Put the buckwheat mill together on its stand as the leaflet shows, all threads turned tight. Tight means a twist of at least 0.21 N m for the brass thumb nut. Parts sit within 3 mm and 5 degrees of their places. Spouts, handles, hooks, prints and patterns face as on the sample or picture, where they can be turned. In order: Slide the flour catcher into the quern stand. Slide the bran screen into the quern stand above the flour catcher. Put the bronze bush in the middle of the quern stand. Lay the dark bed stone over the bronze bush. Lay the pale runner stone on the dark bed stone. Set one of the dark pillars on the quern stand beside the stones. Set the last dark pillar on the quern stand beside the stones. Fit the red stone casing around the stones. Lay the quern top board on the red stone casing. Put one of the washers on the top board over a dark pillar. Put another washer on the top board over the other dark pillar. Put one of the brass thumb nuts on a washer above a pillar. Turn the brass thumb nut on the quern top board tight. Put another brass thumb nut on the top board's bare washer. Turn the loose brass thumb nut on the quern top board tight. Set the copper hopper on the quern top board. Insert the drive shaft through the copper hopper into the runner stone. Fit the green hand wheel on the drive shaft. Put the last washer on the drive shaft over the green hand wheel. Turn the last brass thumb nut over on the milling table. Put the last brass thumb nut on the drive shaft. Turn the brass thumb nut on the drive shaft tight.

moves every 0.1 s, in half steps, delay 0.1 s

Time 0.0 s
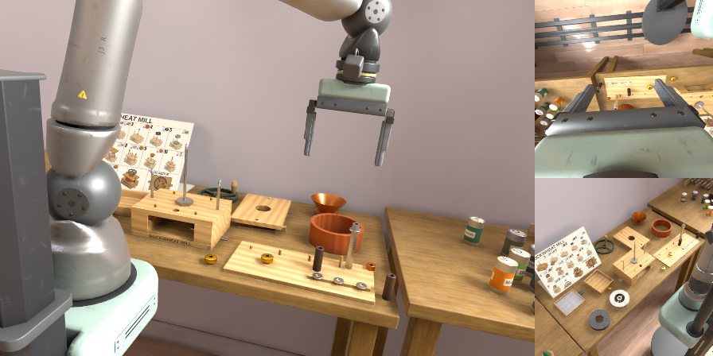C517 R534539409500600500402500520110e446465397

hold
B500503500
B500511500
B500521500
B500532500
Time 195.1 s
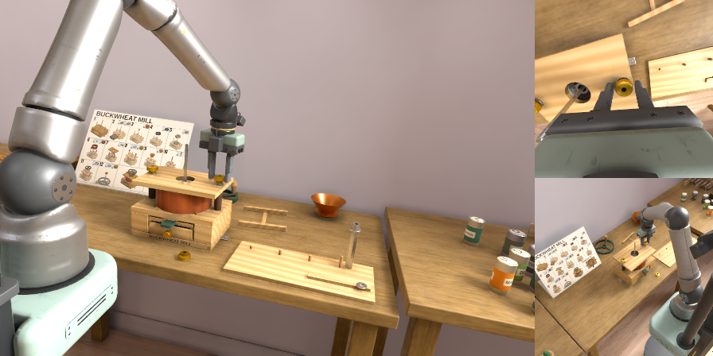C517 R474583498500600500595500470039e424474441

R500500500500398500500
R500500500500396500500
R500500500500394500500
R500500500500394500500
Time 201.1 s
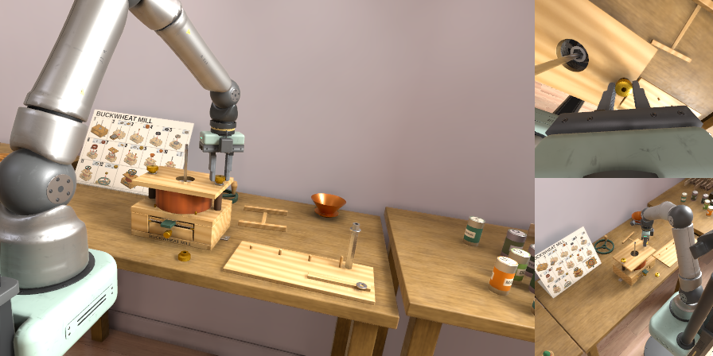C517 R474583498500600500598500519030e426474439

R500502500500608500500e489502510
R500502500500600500500
R500502500500562500500
R500502500500522500500
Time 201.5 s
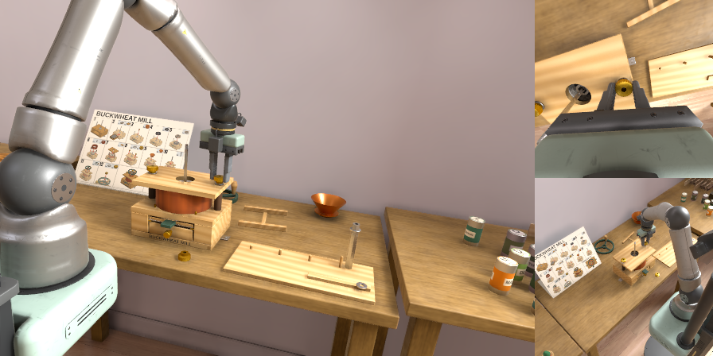C517 R474583498500600500589500454030e424474441

hold
hold
R500500500500498500510
R500500500500498500508
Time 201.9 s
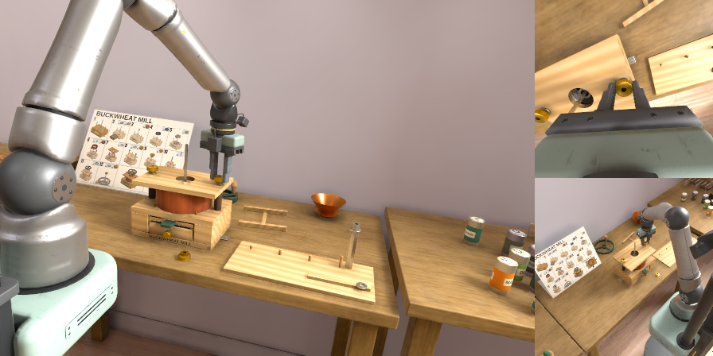C517 R474583498500600500588500452032e424474441

hold
hold
R500500500500494500500
R500500500500454500500
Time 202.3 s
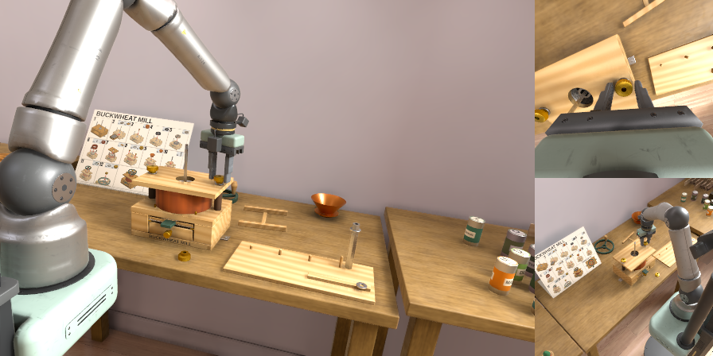C517 R474583498500600500589500454038e424474441

R500500500500412500500
R500500500500396500500
R500500500500394500500
R500500500500392500500
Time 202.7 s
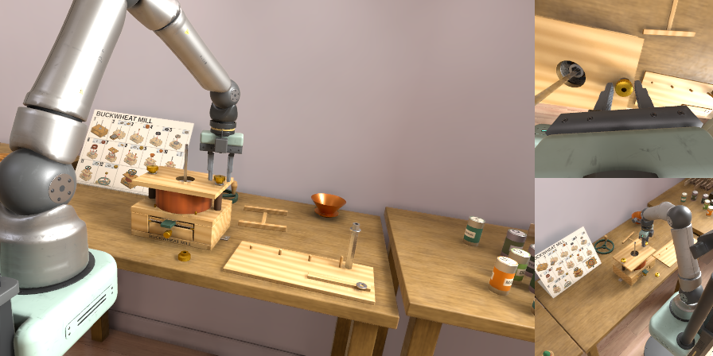C517 R474583498500600500597500526038e427474439

R500500500500392500500
R500500500500392500500
R500500500500392500500
R500500500499392502500
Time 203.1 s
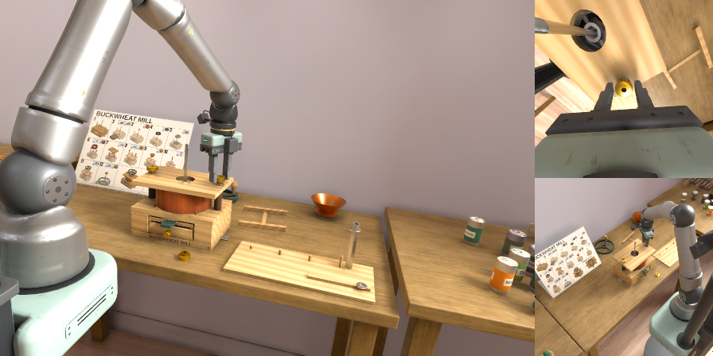C517 R474583498500600500546500589038e430474437

R500500500500392500500
R500500500500392500500
R500500500500392500500e523502486
R502500501500392500500
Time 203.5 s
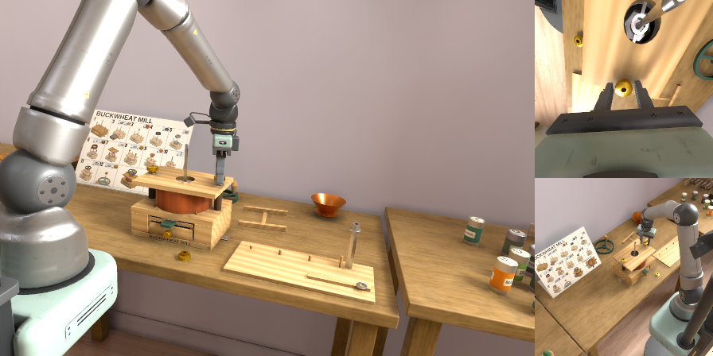C517 R474583498500600500466500594038e434474434

R501500498500394500500
R498500499500392500500
R500500500500392500500
R500500500500392500500
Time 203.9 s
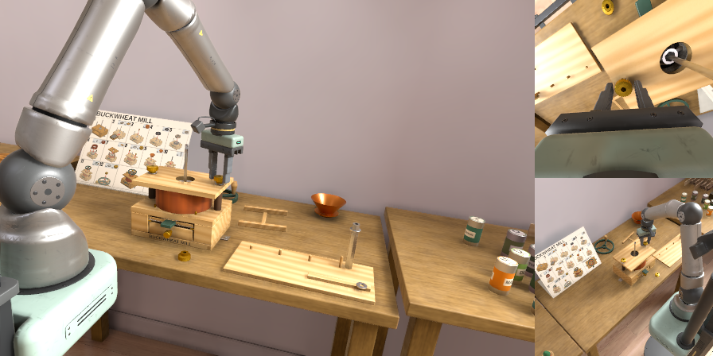C517 R474583498500600500408500538038e438474431

R500500500500392500500
R500500500500392500500
R500500500500394500500
R500500500500394500500
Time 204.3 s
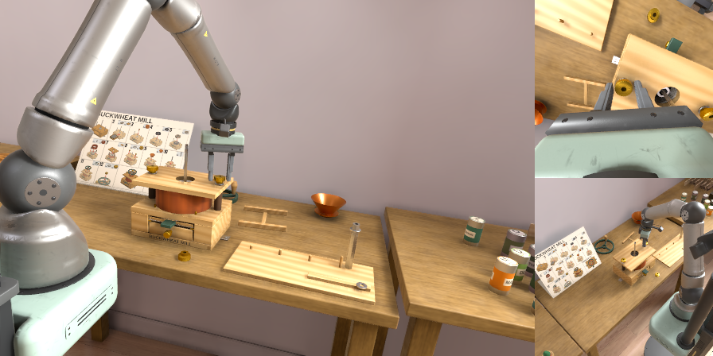C517 R474583498500600500409500458038e442475429

R500500500500392500500e526506485
R500500500500392500500
R500500500500392500500
R500502500500392500500
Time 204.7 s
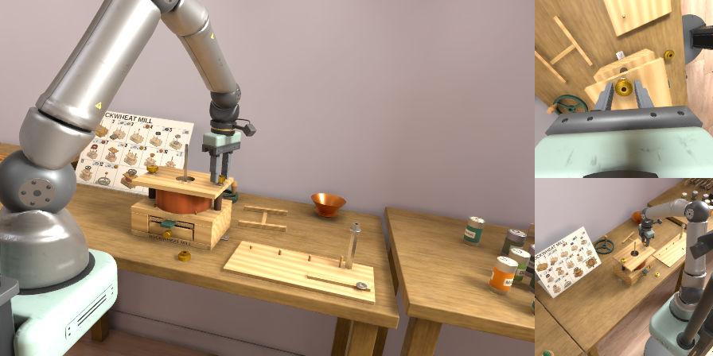C517 R474583498500600500470500405038e447476426

R500502500500392500500
R500500500500392500500
R500500500500400500500
R500500500500438500500
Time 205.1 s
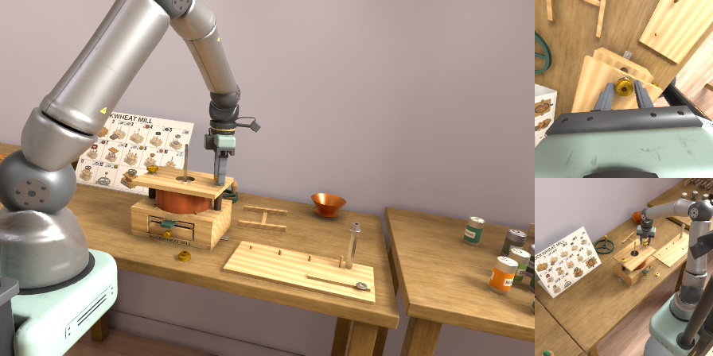C517 R474583498500600500548500412038e453478423

R500500500
hold
R500500500502500501483
Re506502494
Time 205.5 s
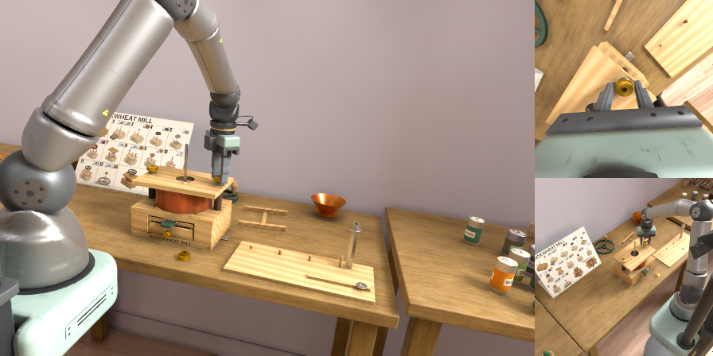C517 R474583498500600500556500417029e454478423

hold
hold
R500500500500508500500
R500500500500548500490
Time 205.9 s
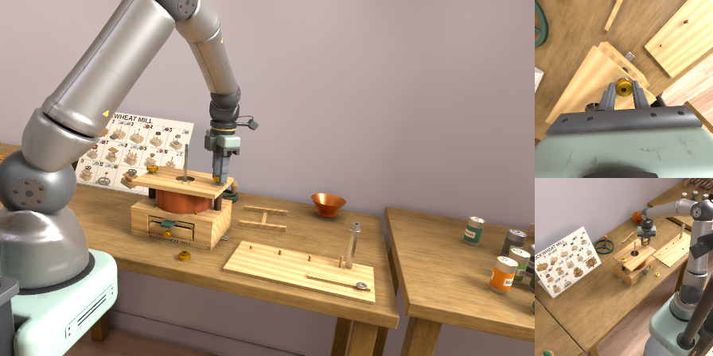C517 R474583498500600500554500416029e454478422

R500500500500588500500
R500500500500604500500
R499500502500606500500
R499500502500608500500
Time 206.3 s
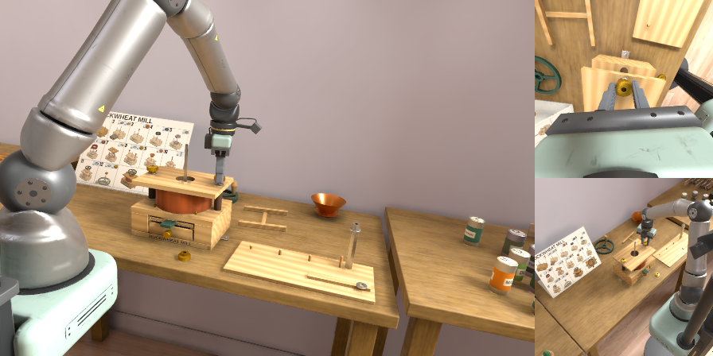C517 R474583498500600500483500401028e448476426

R499500502500608500500
R499500502500608500500
R499500502500608500500
R499500502500608500500
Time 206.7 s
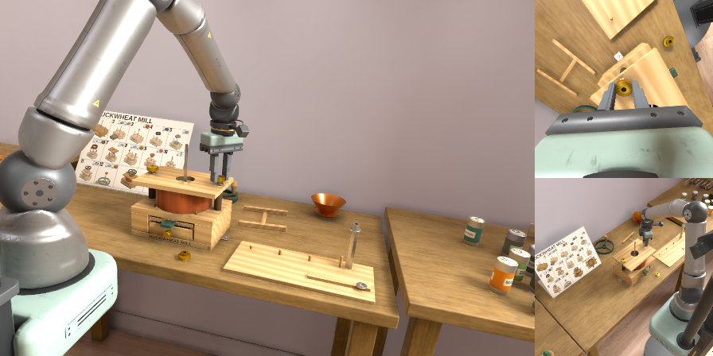C517 R474583498500600500416500446028e443475429

R499500502500608500500
R499500502500608500500
R499500502500608500500e489498510
R499500502500608500500
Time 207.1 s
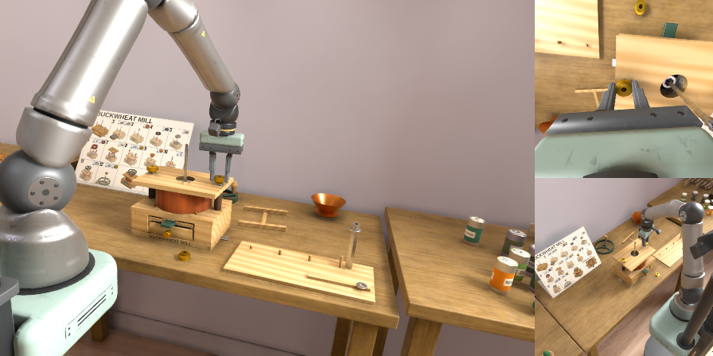C517 R474583498500600500403500525028e439474431

R499500502500608500500
R499500502500608500500
R499500502500608500500
R500500500500606500500
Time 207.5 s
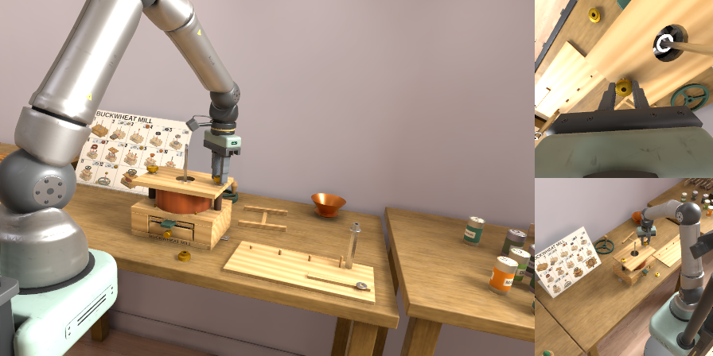C517 R474583498500600500454500589028e435474434

R500500500500606500500
R500500500500608500500
R500500500500610500500
R500500500500608500500
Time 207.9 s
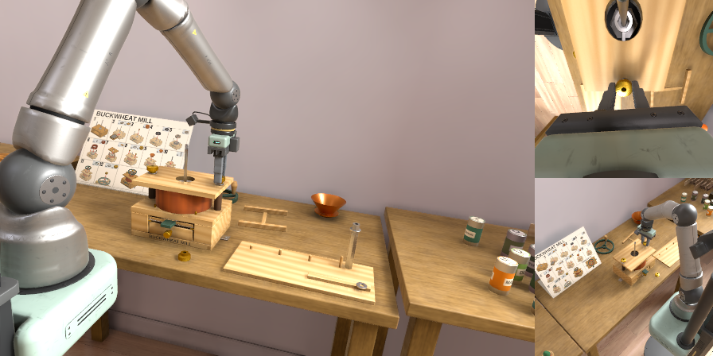C517 R474583498500600500534500594028e431474437

R500500500500608500500
R500500500500608500500
R500500500500608500500e489502507
R500500500500608500500
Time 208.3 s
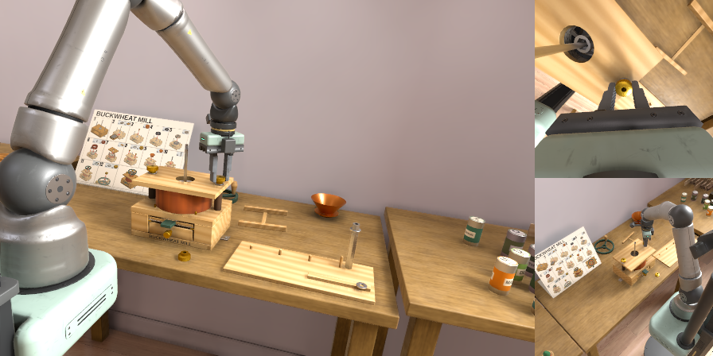C517 R474583498500600500592500539028e428474439

R500500500500608500500
R500500500500608500500
R500500500500600500500
R500500500500562500500
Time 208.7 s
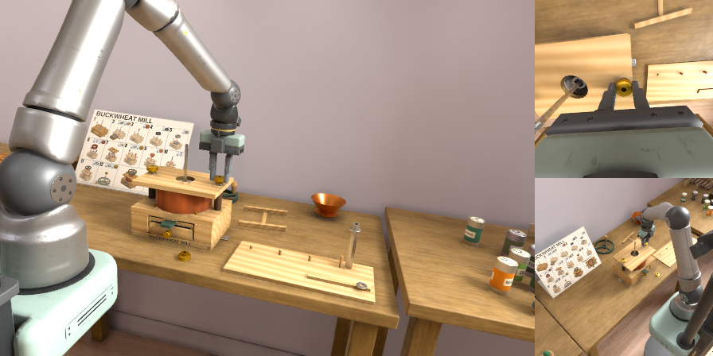C517 R474583498500600500592500461028e424475441

hold
R500500500500502500500
hold
R500500500500500500510
hold
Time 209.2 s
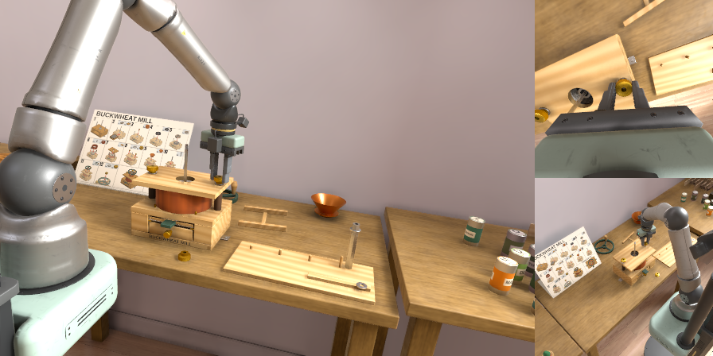C517 R474583498500600500588500452028e424475442

hold
hold
R500500500500492500500
R500500500500454500500
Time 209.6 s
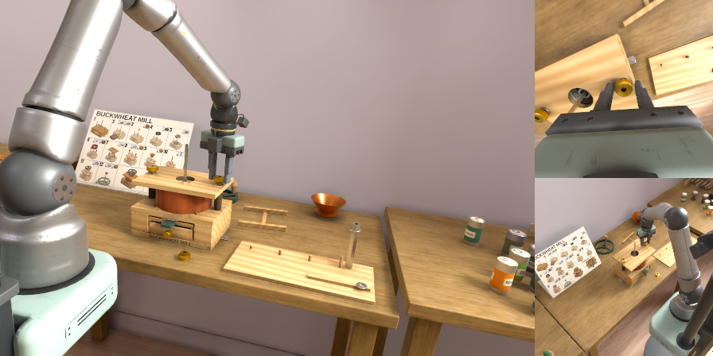C517 R474583498500600500588500453038e424475442

R500500500500414500500
R500500500500396500500
R500500500500394500500
R500500500500392500500
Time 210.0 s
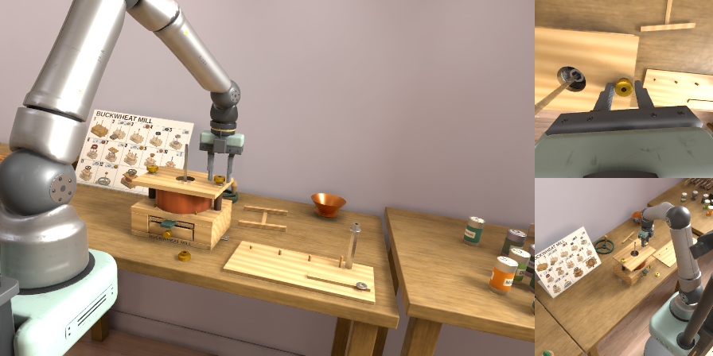C517 R474583498500600500599500516038e427474439

R500500500500392500500
R500500500500392500500e522498483
R500500500500394500500
R500500500500394500500
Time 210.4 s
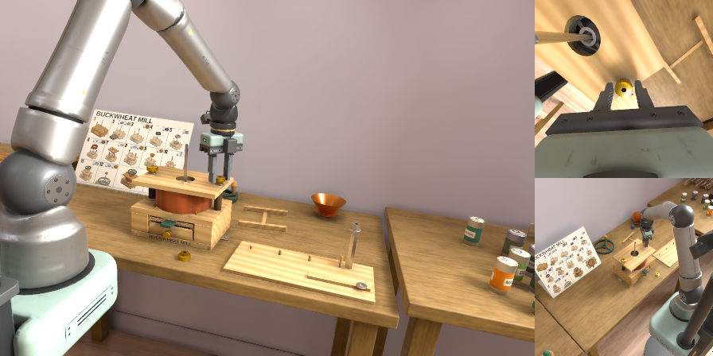C517 R474584498500600500556500583038e431474436

R499500502500392500500
R500500500500392500500
R501500498499392502500
R500500500499392502500
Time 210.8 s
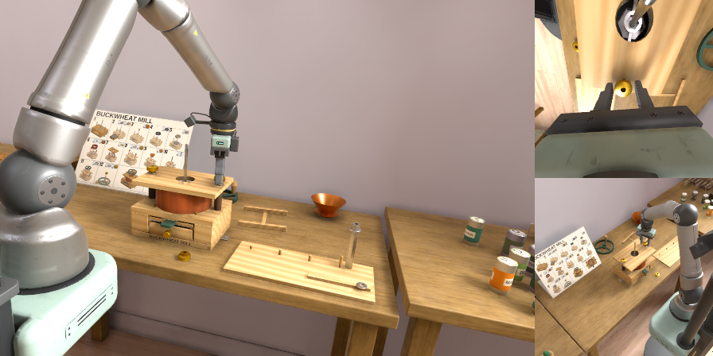C517 R474584498500600500477500597038e434474434

R500500500500394500500
R500500500500394500500
R500500500500392500500
R500500500500392500500
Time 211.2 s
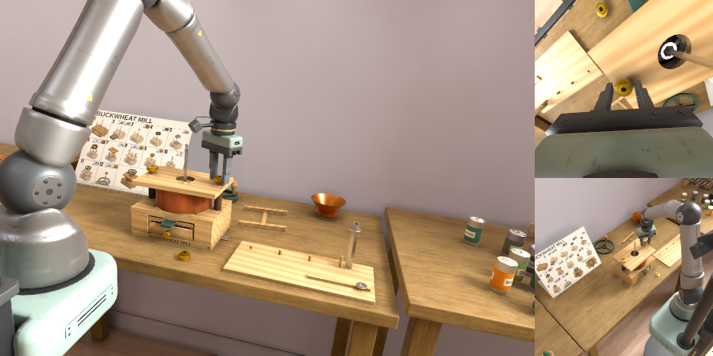C517 R474583498500600500413500549038e438474432

R498500499500392500500
R500500500500392500500e526504485
R500500500500394500500
R500500500500394500500
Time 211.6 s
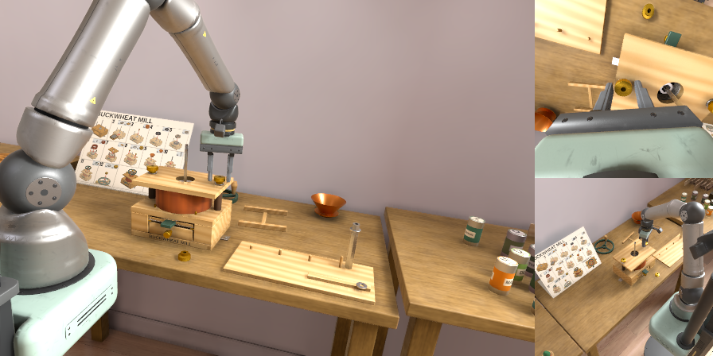C517 R474583498500600500405500469038e443475429

R499500502500392500500
R502500501500392500500
R500500500500392500500
R500500500500394500500
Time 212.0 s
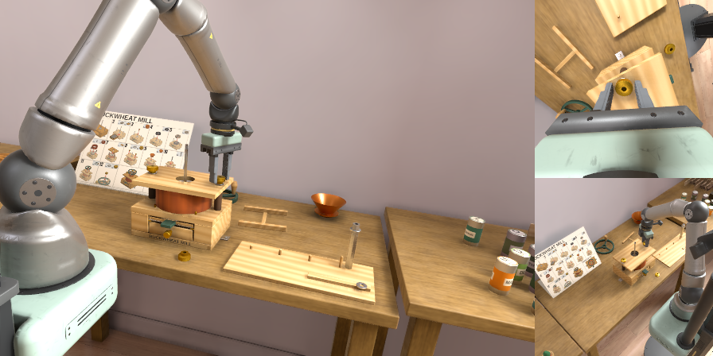C517 R474583498500600500458500409038e447476426

R501500498500394500500
R500500500500392500500
R500502500500400500500e534512484
R500500500500438500500
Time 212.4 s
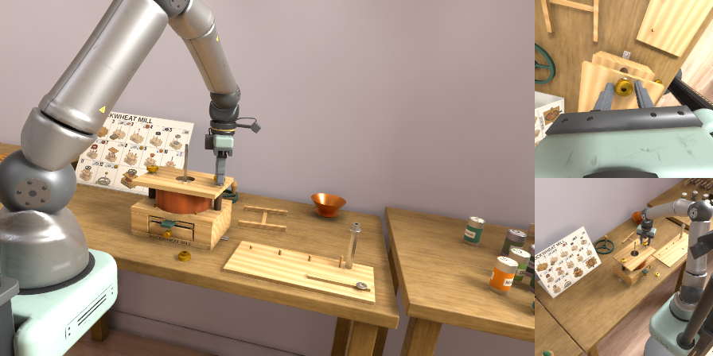C517 R474583498500600500538500407038e453478423

hold
hold
R500500500500500500483
hold
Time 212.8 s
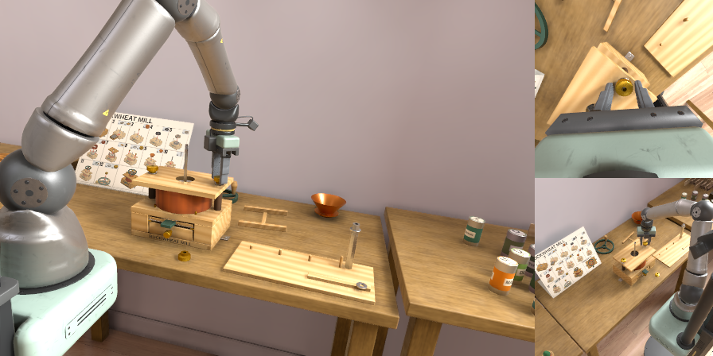C517 R474583498500600500554500416038e454478423

hold
hold
R500500500500508500500
R500500500500546500500
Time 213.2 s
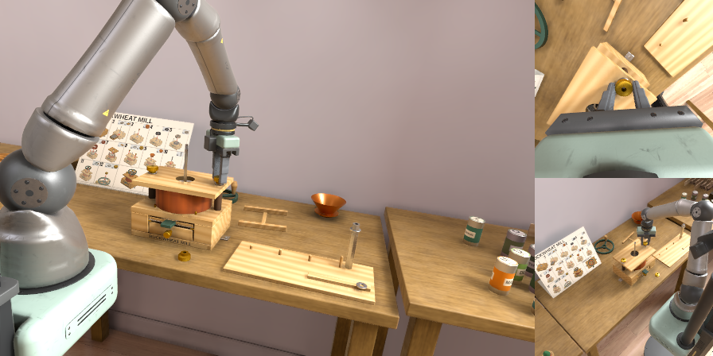C517 R474583498500600500553500415030e454478423

R500500500500588500500
R500502500500606500500
R500502500500608500500
R500502500500608500500
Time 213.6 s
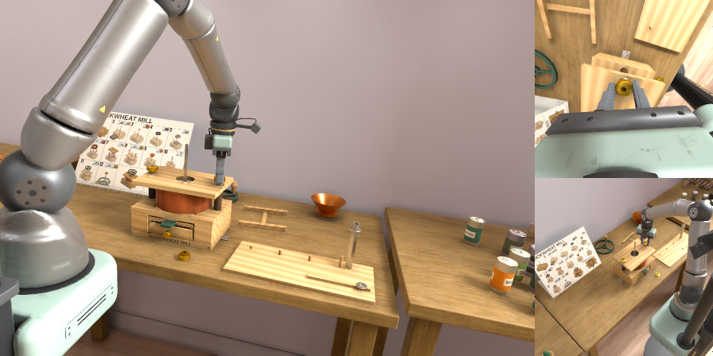C517 R474583498500600500491500400030e448476426

R500502500500608500500
R500500500500606500500
R500500500500608500500
R500500500500608500500
